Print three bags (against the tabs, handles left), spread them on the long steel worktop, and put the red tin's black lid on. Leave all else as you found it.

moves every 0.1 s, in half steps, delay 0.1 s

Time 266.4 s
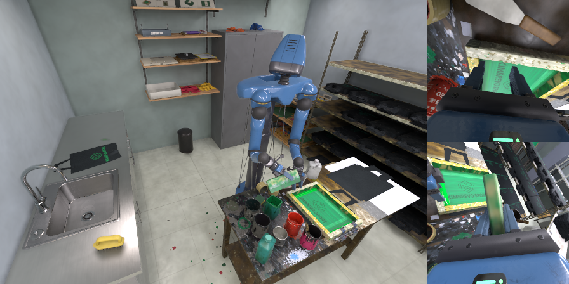C534 R636734489580550467508436423026e587746576 L673793525511595471593500537055e685746618

R558536540529494518500 L563410501475506490500
R556536539529494518500 L577418499478506493500
R556536539530492516500 L584426497479506494500
R556536539530492516500 L585430495481504492500
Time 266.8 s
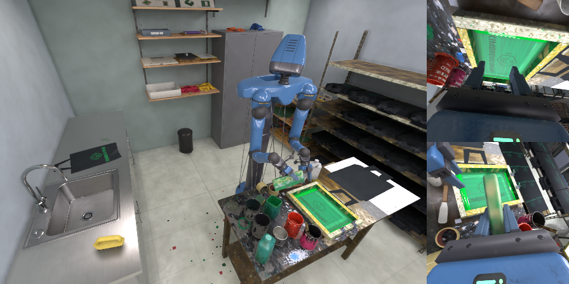C534 R649742498574565484519457412026e589746574 L688774526514587454595502532055e687746628

R556534539529494518500 L586430497482504494500
R558534540529494518500 L587430499482504494500
R559534541529494518500 L585430498481504492500
R561536542530492516500 L585430498481504492500
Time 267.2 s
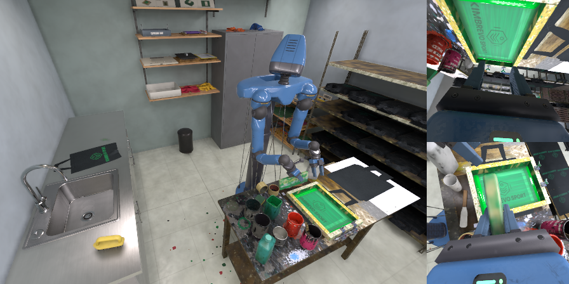C534 R662751506565576504528482406026e593745568 L707759525516579441596502528055e685746631

R565536541529492515500 L585430498482502494500
R568534540528494517500 L585432498482502494500
R571536543529494518500 L584432500483504492500
R575536544530494516500 L581432500483504492500
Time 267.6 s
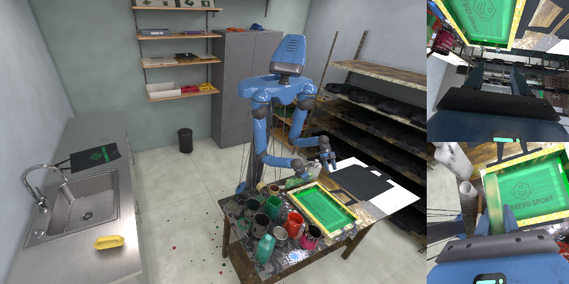C534 R677759516554580525533507406026e601743562 L726744525518569430597501525055e685746627

R576536542530494516500 L568444500487502495500
R578536543528494517500 L551458499490502497500
R578536543528494517500 L526478500494502498500
R575534541528494517500 L507494501
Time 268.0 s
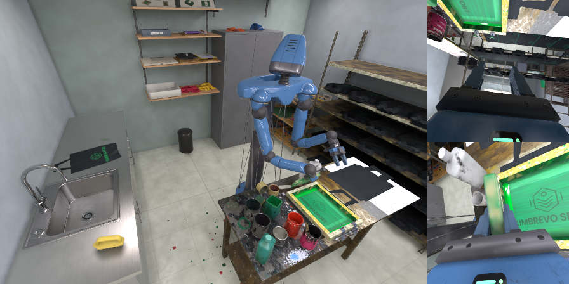C534 R694768526542578546535533413026e613738555 L740732525518562424597500523055e690746619

R564528532523496513500
R547518524517498508500
R524508511
R506500502502500501500
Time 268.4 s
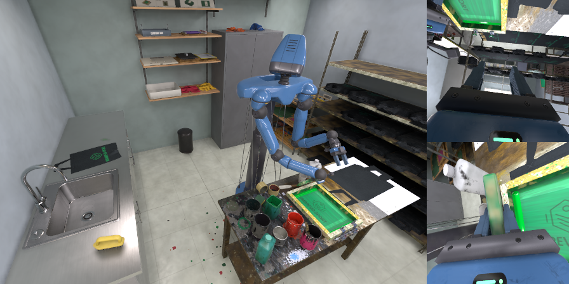C534 R707774532533573560534550420026e626731549 L740732525518562423597500523055e691746619

hold
hold
hold
hold
R500500500
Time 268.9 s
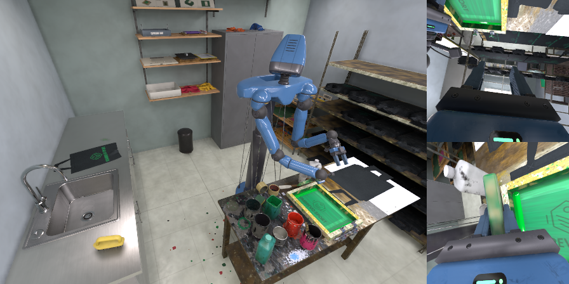C534 R707774532533573560534550420026e627730549 L740732525518562423597500523055e691746619

R498508499e500508500 L500508500e499508502
R498520499e500522500 L499522502e499522502
R500534500e500536500 L499536502e498536503
R500546500e500540500 L500546500e496542505
